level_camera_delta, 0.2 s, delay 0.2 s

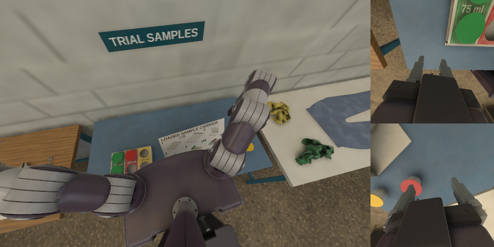R 341 805 467, 0 100 2, 11 -2 99, 94. L -537 797 22, 0 100 0, 100 0 4, 42. Base. Camera 923, 0 88 48, 100 0 0

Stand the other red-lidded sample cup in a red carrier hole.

R515500420499496500500 L500500500 B500500500
